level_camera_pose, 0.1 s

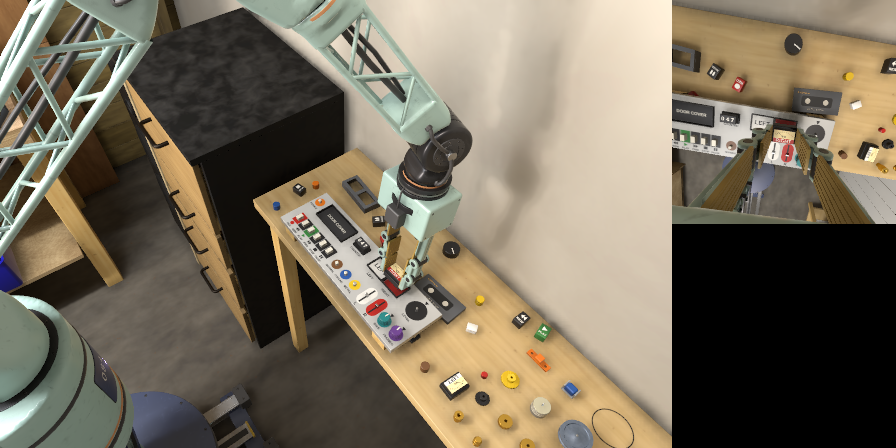R 109 850 571, -10 99 -6, 60 1 -80, 44. Base. Camera 947, -2 78 63, 100 2 0
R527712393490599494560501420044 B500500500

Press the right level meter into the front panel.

R528713392491599493557500418036
